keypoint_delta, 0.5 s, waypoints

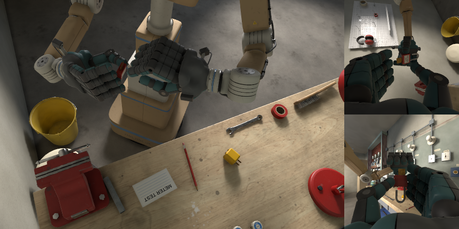R -94 567 462, 87 -40 -29, -31 1 -95, 32, tips 0 -33 180, 43 25 183, 14 25 183, -14 25 183, -43 25 183. L -8 526 439, -93 25 28, 24 97 -7, 49, tips 0 39 180, 43 -36 183, 14 -36 183, -14 -36 183, -43 -36 183. Camera 1707, 11 86 50, 99 -13 0

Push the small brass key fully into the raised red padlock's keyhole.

R500500500496500486505499514t500524492i500489497m500486495r500485495l500489497 L469512508497496500499486496t500501500i500500500m500500500r500500500l500500500
